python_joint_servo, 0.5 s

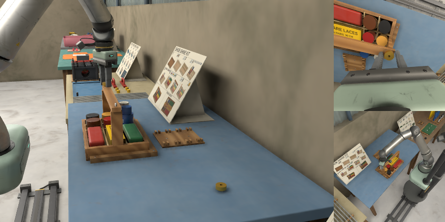R joints -3 34 54 102 -31 60 -131, 406 342 177, 0 0 -100, -33 94 0, 35. Torso joints 517. Base. Camera 287 -946 441, 26 92 -28, 96 -27 0
arm.servo_j([-0.053, 0.591, 0.945, 1.785, -0.548, 1.053, -2.279])
arm.gripper.move(0.035)
torso.move(0.517)
base.move(0.000, 0.000, 0.000)

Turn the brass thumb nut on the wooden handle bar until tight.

arm.servo_j([-0.054, 0.590, 0.942, 1.785, -0.547, 1.053, -2.273])
arm.gripper.move(0.000)
